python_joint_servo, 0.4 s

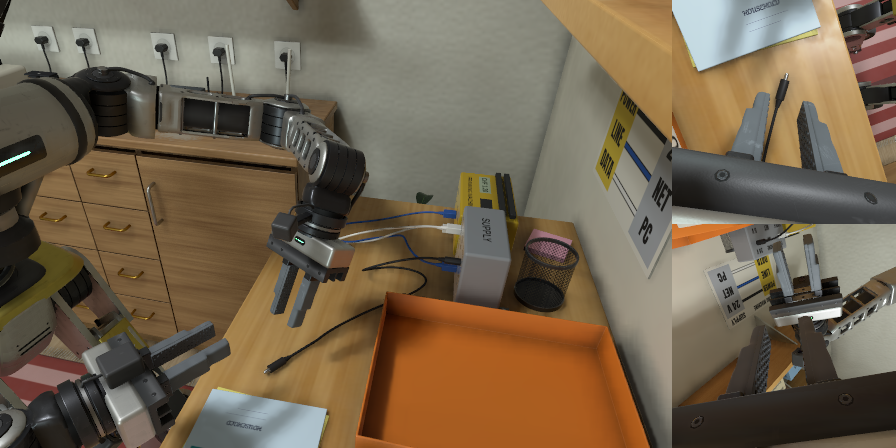R joints 35 54 -60 123 138 -5 99, 416 -26 141, 43 90 1, -90 43 0, 26. L joints 75 39 -71 93 102 -85 -58, 448 94 96, -16 -43 -89, -94 35 0, 26. Torso joints 341. Base. Camera 695 -318 552, -33 77 -55, 92 40 1
right.servo_j([0.609, 0.946, -1.042, 2.140, 2.401, -0.083, 1.719])
right.gripper.move(0.026)
left.servo_j([1.304, 0.674, -1.236, 1.620, 1.772, -1.492, -1.013])
left.gripper.move(0.026)
torso.move(0.341)
base.move(0.000, 0.000, 0.000)

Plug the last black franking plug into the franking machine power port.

right.servo_j([0.607, 0.946, -1.040, 2.140, 2.401, -0.084, 1.719])
left.servo_j([1.244, 0.627, -1.265, 1.580, 1.731, -1.467, -1.114])
